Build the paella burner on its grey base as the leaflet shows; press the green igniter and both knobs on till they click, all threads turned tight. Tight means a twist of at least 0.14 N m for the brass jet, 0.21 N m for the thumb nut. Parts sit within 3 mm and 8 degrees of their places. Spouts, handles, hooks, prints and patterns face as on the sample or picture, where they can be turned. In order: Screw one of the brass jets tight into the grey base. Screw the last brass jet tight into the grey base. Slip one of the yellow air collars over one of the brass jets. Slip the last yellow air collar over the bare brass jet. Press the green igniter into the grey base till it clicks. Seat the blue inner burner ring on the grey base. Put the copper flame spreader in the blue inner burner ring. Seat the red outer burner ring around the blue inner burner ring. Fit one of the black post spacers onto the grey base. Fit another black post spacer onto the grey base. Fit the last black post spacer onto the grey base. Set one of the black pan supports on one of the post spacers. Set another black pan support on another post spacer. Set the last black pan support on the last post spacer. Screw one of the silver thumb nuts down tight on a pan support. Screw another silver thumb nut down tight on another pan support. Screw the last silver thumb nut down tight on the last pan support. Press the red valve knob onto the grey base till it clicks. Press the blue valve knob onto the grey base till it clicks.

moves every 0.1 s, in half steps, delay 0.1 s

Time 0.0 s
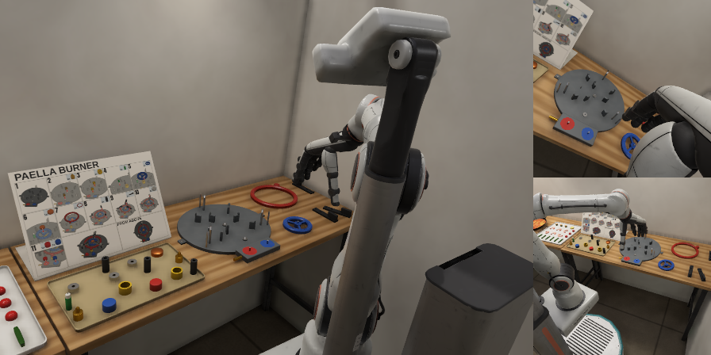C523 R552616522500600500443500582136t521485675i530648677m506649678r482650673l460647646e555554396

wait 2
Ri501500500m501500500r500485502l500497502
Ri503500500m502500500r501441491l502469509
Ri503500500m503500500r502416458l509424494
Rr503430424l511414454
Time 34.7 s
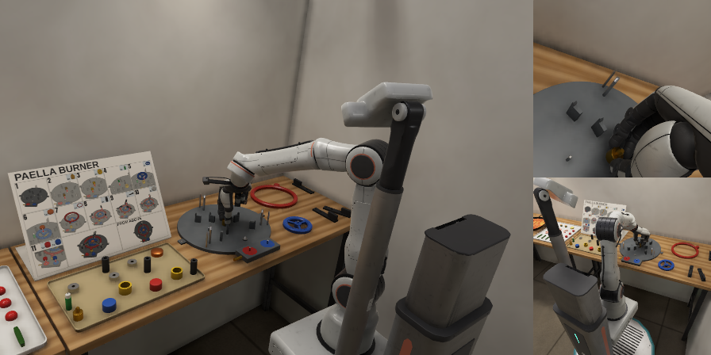C523 R487678575500600501482499598009t518551676i535583677m508579676r486560580l469559572e576579485

R500498500500538500500i495480492m499484492r499502499
R500498502500536500500
R500498502500522500500
R502498502t514540482i496479491
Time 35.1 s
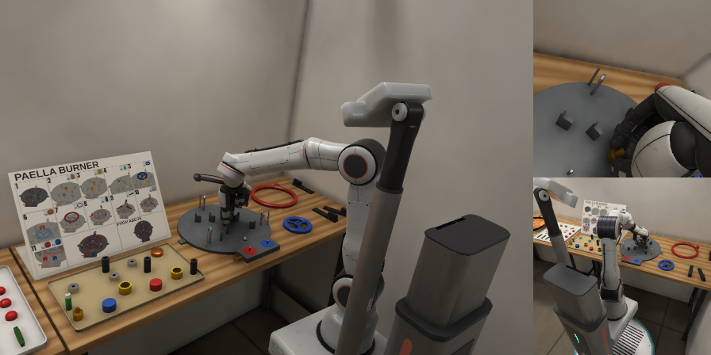C523 R487679575500600501507499600009t516551675i534583677m507579676r485561579l469559572e571580487

hold
hold
R502498502500490500500t508521493i497489496m501492496
R502498502498476500500t499500500i499500500m500501500
R502498504498466502500t499499500i499501500m500502500
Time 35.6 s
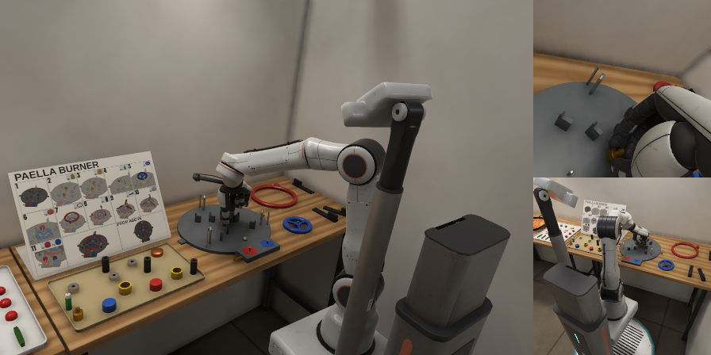C523 R487679575500600501504499600008t517551676i535583677m507578676r485561579l469559572e572580487

R502500504500460502500t499499500i499501500m499502500
R502498502500458500500t499500499i500502499m500503500
R502498500500460500500t500499499i500503500m500503500
R502498500500460502500t502495500i500506500m501507501r500497504l501498504
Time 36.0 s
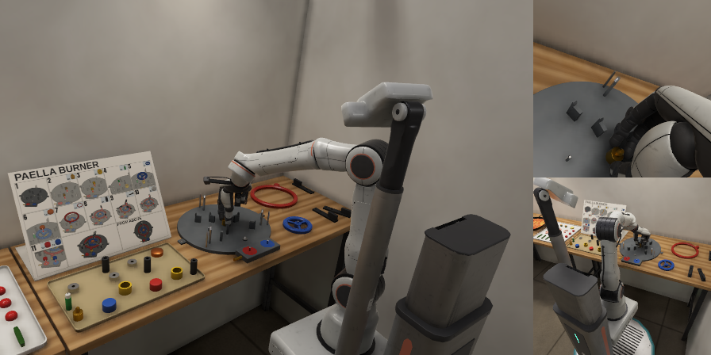C523 R487679575500600500476500597014t516548676i534586678m507581676r485561579l469559572e576579484

R502498500500460502500t505499501i499500501m502501502r501496515l501496513
R502498502500462502500t505499501i499497501
R502500502500468502500t503500501r500499509
Ri500494500m500495500
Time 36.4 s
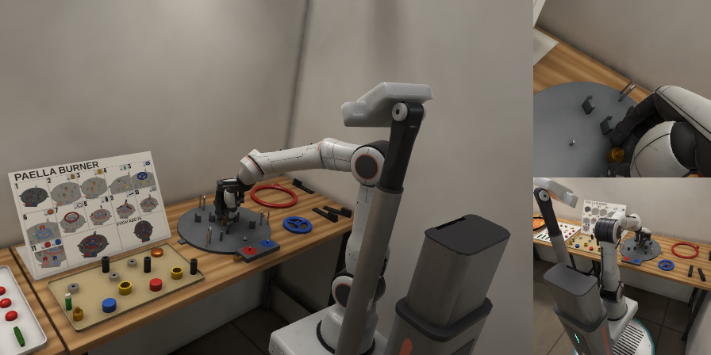C523 R487679576500600500448500586019t520545676i534588678m509584678r486557592l470555583e579579483

Ri500494500m500495500
Ri500496500m500495500
R504500498498504500500t501510498i499495498m500497498r500500499l501500499
R504500498498514500500t503526492i497488495m499490494r500500496l501501497
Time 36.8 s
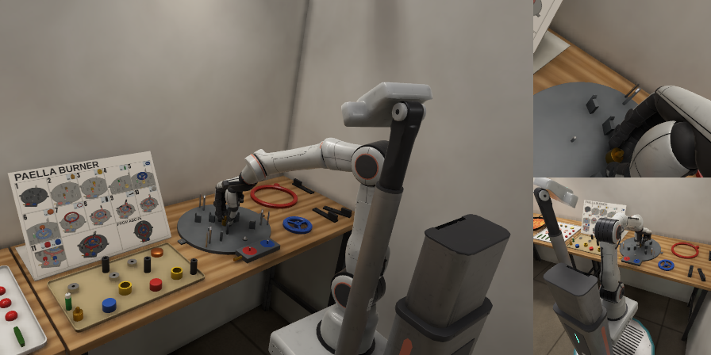C523 R487679576500600501442499582016t521544677i534583679m509580679r486557594l469555585e579579483

R502500496500526500500t504539484i496481491m499483490l501501496
R502498496500536500500t505541482i496478491m499482490r500500496l501501496
R502498498500540500500t506539483i496478491r500500496l501501496
R502498498500540500500r500500496
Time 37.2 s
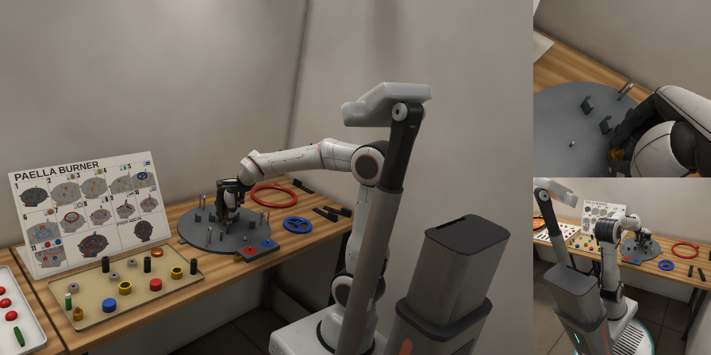C523 R487679576499600500457500590011t519549676i534583678m509580677r486557590l470556581e579579483

R500498500500534498500t509538484m498480490r500501496l500501497
R502498500500520498500r500501496l500501497
Rt511532487i495483493m499483491r500501496l500501497
R502498500500502500500t512530488m500485492r500501496l500501497
